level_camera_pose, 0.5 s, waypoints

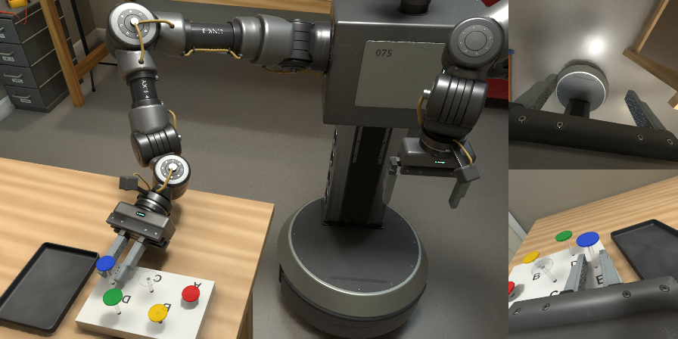R -243 607 432, -38 26 -89, -92 0 39, 22. L 304 546 551, 0 100 0, -100 0 9, 110. Camera 654, 0 65 76, 100 0 0
R439652358462526411408500539022 L576637388500600500400500509110

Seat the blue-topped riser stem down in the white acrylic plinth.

R442647367465529411407499537022
